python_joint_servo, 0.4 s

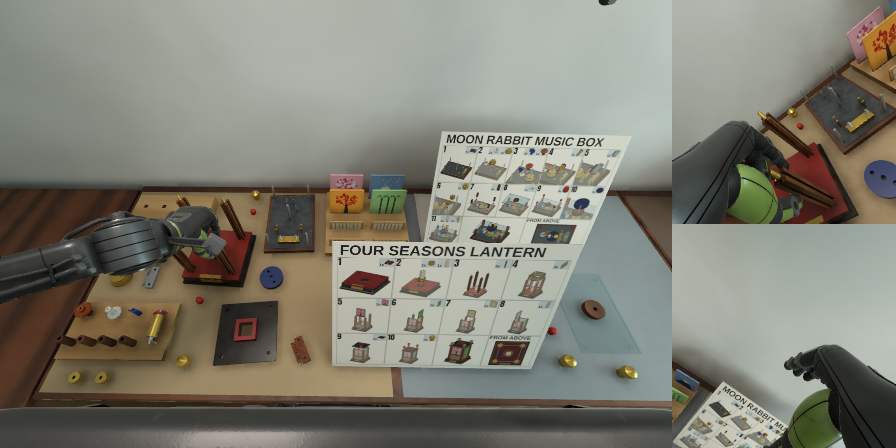R joints 116 48 -74 82 82 -97 32, 530 -289 572, -1 0 -100, 100 0 -1, 96, tips 15 -12 123, 21 106 124, 4 106 125, -13 107 122, -28 104 102. L joints 52 73 -78 133 26 -63 73, 403 255 166, 6 0 -100, -100 2 -6, 15, tips 15 -26 125, 15 -68 126, 7 -44 69, -10 -40 63, -21 -39 57. Torso joints 474. Base. Head 0 55. Camera 95 0 682, 57 0 -82, 0 -100 0
right.servo_j([2.031, 0.844, -1.287, 1.436, 1.431, -1.699, 0.564])
right.gripper.move(0.096)
right.move_thumb(0.015, -0.012, 0.123)
right.move_index(0.021, 0.106, 0.124)
right.move_middle(0.004, 0.106, 0.125)
right.move_ring(-0.013, 0.107, 0.122)
right.move_little(-0.028, 0.104, 0.102)
left.servo_j([0.907, 1.267, -1.364, 2.318, 0.449, -1.096, 1.276])
left.gripper.move(0.015)
left.move_thumb(0.015, -0.026, 0.125)
left.move_index(0.015, -0.068, 0.126)
left.move_middle(0.007, -0.044, 0.069)
left.move_ring(-0.010, -0.040, 0.063)
left.move_little(-0.021, -0.039, 0.057)
torso.move(0.474)
base.move(0.000, 0.000, 0.000)
head.move(0.001, 0.960)

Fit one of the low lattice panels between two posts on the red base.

left.servo_j([0.921, 1.274, -1.354, 2.329, 0.473, -1.107, 1.266])
left.move_thumb(0.015, -0.026, 0.124)
left.move_index(0.015, -0.067, 0.126)
left.move_middle(0.006, -0.044, 0.072)
left.move_ring(-0.010, -0.040, 0.066)
left.move_little(-0.021, -0.039, 0.060)
head.move(-0.002, 0.958)
